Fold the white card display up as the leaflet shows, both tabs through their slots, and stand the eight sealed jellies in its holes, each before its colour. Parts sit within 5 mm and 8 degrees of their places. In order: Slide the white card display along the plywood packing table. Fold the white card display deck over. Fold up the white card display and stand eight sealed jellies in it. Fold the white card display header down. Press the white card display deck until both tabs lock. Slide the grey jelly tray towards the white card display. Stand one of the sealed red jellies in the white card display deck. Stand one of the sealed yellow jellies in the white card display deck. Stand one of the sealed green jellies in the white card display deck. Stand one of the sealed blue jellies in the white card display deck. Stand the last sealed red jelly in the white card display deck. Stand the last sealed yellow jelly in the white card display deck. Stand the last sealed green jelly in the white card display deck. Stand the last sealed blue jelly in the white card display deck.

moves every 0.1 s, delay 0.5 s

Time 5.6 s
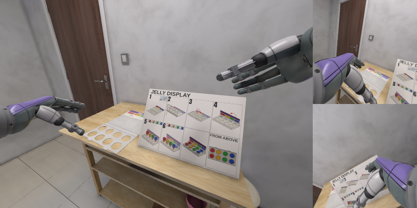C519 R546505309437552558574519564096t515488623i521606624m504606625r487607622e617520258 L444536321554563556548532418096t515512623i521394624m504394625r487393622e401580253 E501520

hold
R500498500 L500498500
R500493499e498497504 L500493499e498492498
R500487499e496493505 L500487499e496485495
R500482499e496487504 L500481499e496479494
R500477499e496483503 L500477500e497475496
R500472499501500500500e495479504 L500472500501500500500e497471498
R500472500e495479503 L500472500e497471499
R500475501e497480501 L500475500e498474499
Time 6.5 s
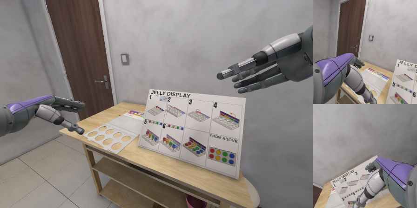C519 R546505310437552558574519564096t515488623i521606624m504606625r487607622e616521260 L444535322554563556548532418096t515512623i521394624m504394625r487393622e400579253 E501520

R500478500e497480500 L500477500e499477499
R500479500e498481500 L500479500e499478499
R500479500e498481500 L500479500e499478498
R500479500e498481500 L500479500e500478498
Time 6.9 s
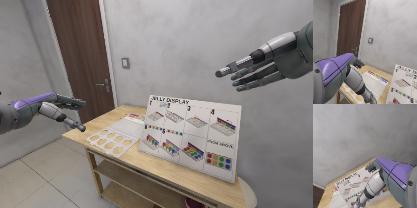C519 R546503312437551558574518564096t515488623i521606624m504606625r487607622e614522263 L444533324554562557548532418096t515512623i521394624m504394625r487393622e399577254 E501520

R500478500e498480499 L500478500e500477498
R500478500e499480499 L500478500e500478498
R500479500e499479498 L500478500e500478497
R500478500e499478498 L500478500e500477497
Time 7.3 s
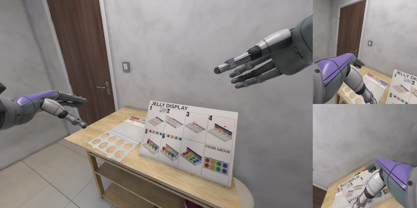C519 R546502314437551558574518564096t515488623i521606624m504606625r487607622e613522265 L444532326554562557548532418096t515512623i521394624m504394625r487393622e398576255 E501520

R500478500e499479498 L500479500e500478497
R500478500e499479498 L500478500e500477497
R500478500e499479497 L500478500e500477496
R500481500e500480496 L500481500e501479495
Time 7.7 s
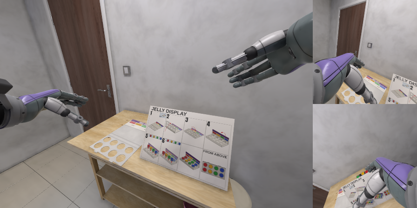C519 R546502316437551558574518564096t515488623i521606624m504606625r487607622e613523267 L444532328554562557548533419096t515512623i521394624m504394625r487393622e398576257 E501520

R500485501e501483495 L500486501e502483492
R500492502e501489496 L500492501499500500500e502488493
R500498502499500500500e500496499 L500498501e501494496
hold
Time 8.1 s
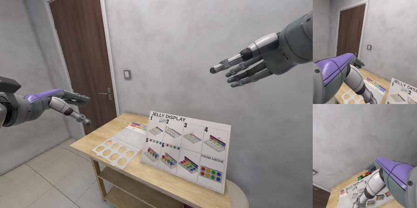C519 R546502318437551558574518564096t515488623i521606624m504606625r487607622e612524268 L444533330554562557548533418096t515512623i521394624m504394625r487393622e398576258 E501520

hold
hold
hold
hold
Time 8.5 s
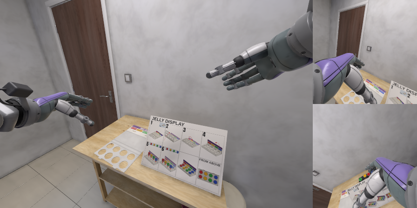C519 R546506321437552558574518564096t515488623i521606624m504606625r487607622e613527269 L444536333554563556548532418096t515512623i521394624m504394625r487393622e399578258 E501520

B501501500
B502503499
B503506498
B504508497
R499500500 L499500500 B505510497
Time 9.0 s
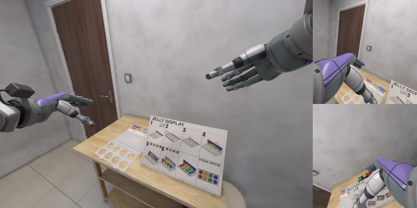C519 R546506321437552558574519564096t515488623i521606624m504606625r487607622e612526269 L444536333554563556548532418096t515512623i521394624m504394625r487393622e399578258 E501520

B506513496
B507516496
B509517495
B510519494
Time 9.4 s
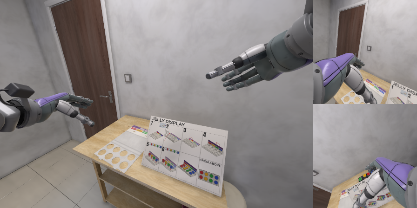C519 R546506321437552558574519564096t515488623i521606624m504606625r487607622e612526269 L444536333554563556548532418096t515512623i521394624m504394625r487393622e399578258 E501520

B511521493
B512524493
B513526493
B514528492
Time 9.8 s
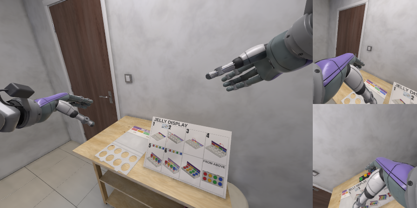C519 R546506321437552558574519564096t515488623i521606624m504606625r487607622e613526269 L444536333554563556548532418096t515512623i521394624m504394625r487393622e399578258 E501520

B515529491
B516531490
B517533490
B518534490
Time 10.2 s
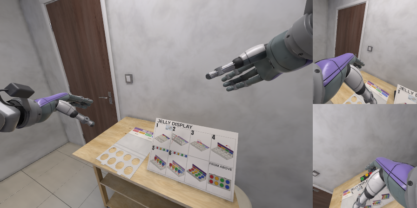C519 R546506321437552558574519564096t515488623i521606624m504606625r487607622e612526269 L444536333554563556548532418096t515512623i521394624m504394625r487393622e399578258 E501520

B518535490
B518536489
B519537488
B520539488
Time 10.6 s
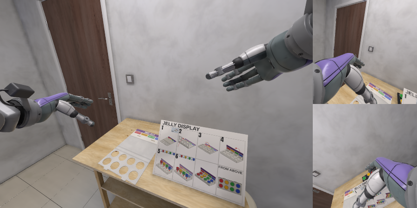C519 R546506321437552558574519564096t515488623i521606624m504606625r487607622e612526269 L444536333554563556548532418096t515512623i521394624m504394625r487393622e399578258 E501520

B520540488
B521541488
B521541488
B521541488
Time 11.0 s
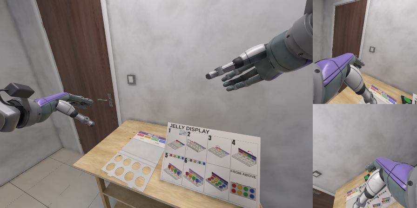C519 R546506321437552558574519564096t515488623i521606624m504606625r487607622e612526270 L444536333554563556548532418096t515512623i521394624m504394625r487393622e399578258 E501520

B522542487
B522542487
B522542487
B521541487
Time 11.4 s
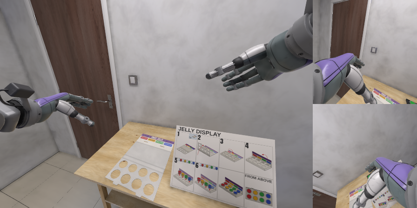C519 R546506321437552558574519564096t515488623i521606624m504606625r487607622e613526269 L444536333554563556548532418096t515512623i521394624m504394625r487393622e399578258 E501520

B521542487
B521541488
B522542488
B521541488
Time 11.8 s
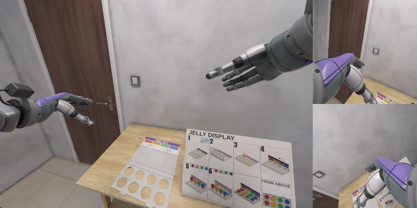C519 R546506321437552558574519564096t515488623i521606624m504606625r487607622e613526269 L444536333554563556548532418096t515512623i521394624m504394625r487393622e399577258 E501520

B520539488
B520538488
B520538488
B519537489
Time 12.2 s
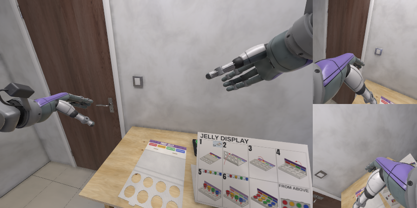C519 R546506321437552558574519564096t515488623i521606624m504606625r487607622e612526270 L444536333554563556548532418096t515512623i521394624m504394625r487393622e399578258 E501520

B518536489
B517535490
B517533490
B516531491
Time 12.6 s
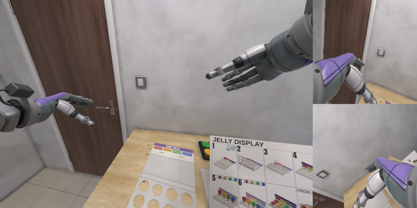C519 R546506321437552558574519564096t515488623i521606624m504606625r487607622e612526270 L444536333554563556548532418096t515512623i521394624m504394625r487393622e399578258 E501520

B515529491
B514527492
B513525492
B512524493
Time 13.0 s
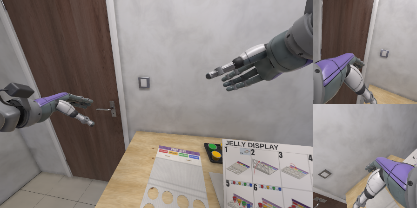C519 R546506321437552558574519564096t515488623i521606624m504606625r487607622e613526269 L444536333554563556548532418096t515512623i521394624m504394625r487393622e399578258 E501520

B511522493
B510520494
B509517495
B508515496
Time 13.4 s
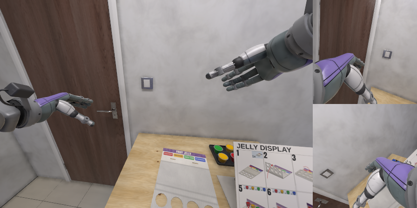C519 R546506321437552558574519564096t515488623i521606624m504606625r487607622e612526269 L444536333554563556548532418096t515512623i521394624m504394625r487393622e399578258 E501520

B507513496
B505511496
B504508497
B503506498
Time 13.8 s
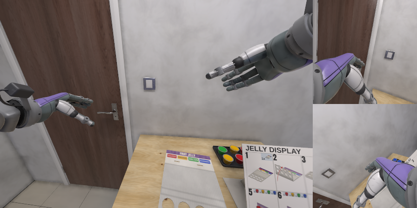C519 R546506321437552558574519564096t515488623i521606624m504606625r487607622e613526269 L444536333554563556548532418096t515512623i521394624m504394625r487393622e399577258 E501520

hold
hold
hold
hold
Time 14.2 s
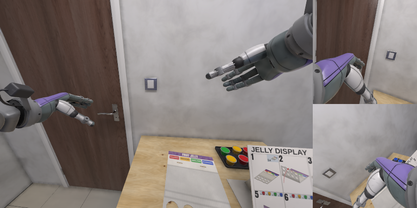C519 R546506321437552558574519564096t515488623i521606624m504606625r487607622e613526269 L444536333554563556548532418096t515512623i521394624m504394625r487393622e399578258 E501520

E501511
E502537
E504571
E505603
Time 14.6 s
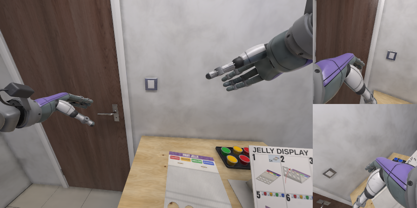C519 R546506321437552558574519564096t515488623i521606624m504606625r487607622e612526269 L444536333554563556548532418096t515512623i521394624m504394625r487393622e399578258 E501520

E507622
E507624
E506609
E504578
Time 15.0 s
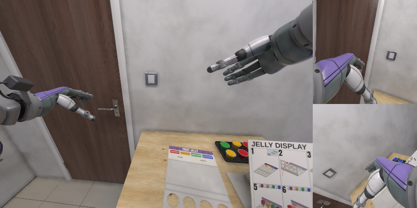C526 R547503322438552558575519564096t515488623i521606624m504606625r487607622e613524269 L445533334555563556547532418096t515512623i521394624m504394625r487393622e399575259 E501527

hold
hold
hold
hold
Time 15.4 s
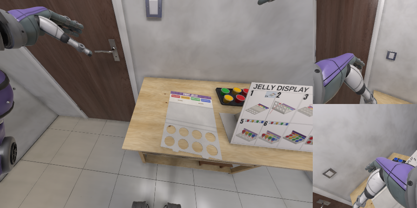C555 R550493326440552560577519561096t515488623i521606624m504606625r487607622e614513272 L449523342556563554544532416096t515512623i521394624m504394625r487393622e400564269 E503556

hold
hold
hold
Lm500501500
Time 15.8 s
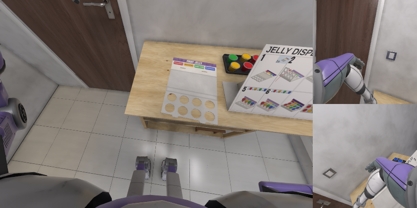C564 R551490329440552561578519560096t515488623i521606624m504606625r487607622e614511274 L450521346557563553544532416096t515512623i521394624m504394625r487393622e400562273 E503565

Li498500500m500515500r500508501
Li496500500m500547485r500538496
Li495500500m501555465r502563471
Lm502542453r502554450
Li498500500m502518464r503528454
Lr501505473
hold
Lr500499495
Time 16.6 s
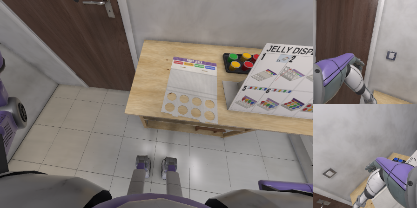C564 R551490329440552561578519560096t515488623i521606624m504606625r487607622e614511274 L450521346557563553544532416086t515512623i518395624m504427619r487419621e400562273 E503565

Rm500499500
Ri498500500m500485500r500492501
Ri496500500m500453485r500462496
Ri495500500m501445465r502437471
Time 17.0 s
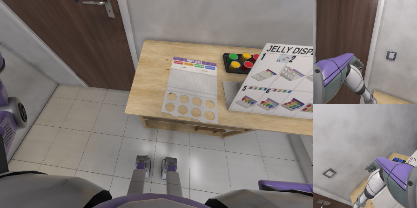C564 R551490329440552561578519560096t515488623i521606624m504606625r487607622e614511274 L450521346557563553544532416071t515512623i516395624m506457575r490461569e400562273 E503565

Rm502458453r502446450
Ri498500500m502482464r503472454
Rr501495473
hold
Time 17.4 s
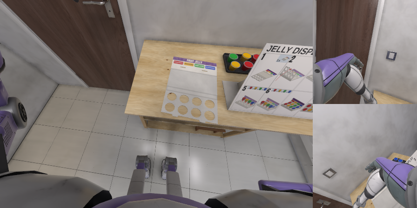C564 R551490329440552561578519560096t515488623i520606624m504597625r487601622e614511274 L450521346557563553544532416072t515512623i516395624m506457575r490460566e400562273 E503565

Rr500501495
R499500500
R496502500499499502500
R491504500498497505500
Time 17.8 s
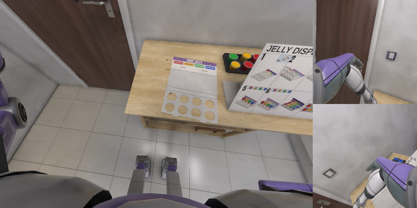C564 R551490329440552561578519560071t515488623i516604624m506544577r490539573e614511274 L450521346557563553544532416071t515512623i516395624m506457575r490460566e400562273 E503565

R485508501497494508500
R478511500495492512500e500507501
R471513498493490516500e500508501
R465513495490489521500e501512502
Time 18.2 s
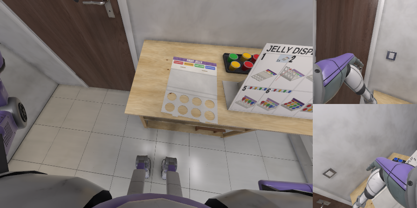C564 R550490329440552561577519560072t515488623i516605624m506543575r490540566e614511274 L450521346557563553544532416071t515512623i516395624m506457575r490460566e400562273 E503565

R461514491487488525500e499516504
R458512487484487530500e499518503
R457510483480487533500e499521503
R457506479475487537500e497521503
